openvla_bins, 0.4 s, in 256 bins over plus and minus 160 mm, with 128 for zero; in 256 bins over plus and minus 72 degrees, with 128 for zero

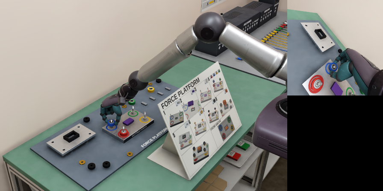R -134 106 1512, -1 85 53, -95 -18 27, 16, tips 15 25 124, 15 66 125, 6 45 62, -10 42 56, -22 42 51. Base. Camera 951, 1 -85 -53

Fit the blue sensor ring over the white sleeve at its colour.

128 134 131 128 128 128 3 128 128 128 128 128 128 128 128 128 128 128 128 128 128 128 128 128 128
